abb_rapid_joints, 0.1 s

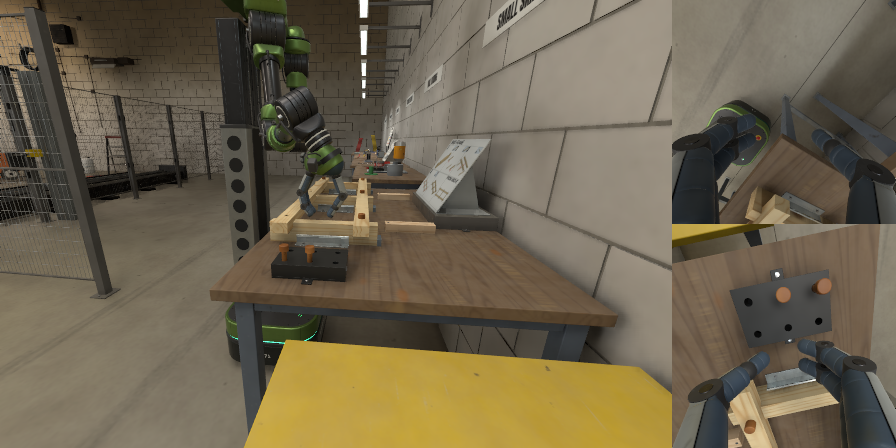R joints 65 18 87 31 -86 124, 341 -675 142, -7 1 -100, -99 10 7, 30, tips 0 -24 145, 12 23 147, -12 23 146. L joints 102 -1 112 38 -95 117, 68 612 148, 0 0 -100, 87 50 0, 60, tips 0 39 146, 12 -38 146, -12 -38 147. Torso joints 719. Base. Camera 440 -1326 306, -9 95 -29, 99 10 1
T_ROB_R: MoveAbsJ [65.5,18.4,86.8,30.7,-86.0,123.5], vmax, fine, tool0;
T_ROB_R: g_MoveTo 30.2;
T_ROB_R: Set_thumb [0.0,-24.3,145.3];
T_ROB_R: Set_index [11.5,23.2,146.9];
T_ROB_R: Set_middle [-11.5,22.8,146.2];
T_ROB_L: MoveAbsJ [101.7,-1.2,111.8,37.8,-94.7,116.9], vmax, fine, tool0;
T_ROB_L: g_MoveTo 60.4;
T_ROB_L: Set_thumb [0.0,39.2,145.7];
T_ROB_L: Set_index [11.5,-38.3,146.4];
T_ROB_L: Set_middle [-11.5,-38.2,146.5];
Set_torso [719.1];
Set_base [0.0,0.0,0.0];

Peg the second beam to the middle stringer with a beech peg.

T_ROB_R: MoveAbsJ [68.6,24.7,73.0,29.5,-76.6,123.6], vmax, fine, tool0;
T_ROB_R: g_MoveTo 30.5;
T_ROB_R: Set_index [11.5,23.1,147.0];
T_ROB_R: Set_middle [-11.5,22.7,146.2];
T_ROB_L: g_MoveTo 60.5;
T_ROB_L: Set_thumb [0.0,39.2,145.8];
T_ROB_L: Set_index [11.5,-38.5,146.4];
T_ROB_L: Set_middle [-11.5,-38.8,146.5];
Set_base [0.1,0.0,0.0];
